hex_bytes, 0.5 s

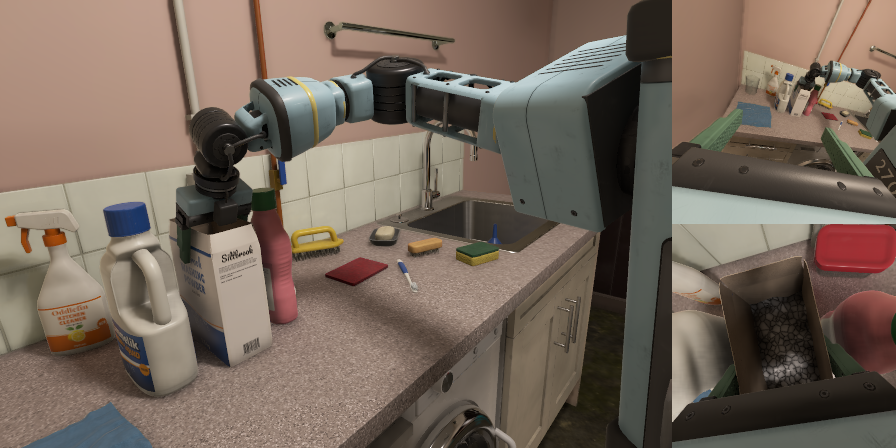R -233 215 642, -28 92 29, 73 0 69, 90. L 47 8 -45, -56 19 81, 81 -7 58, 110. Camera 400, -2 28 96, 100 6 0

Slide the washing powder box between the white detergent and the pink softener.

7FE7FF832800800800080800800800800800800000
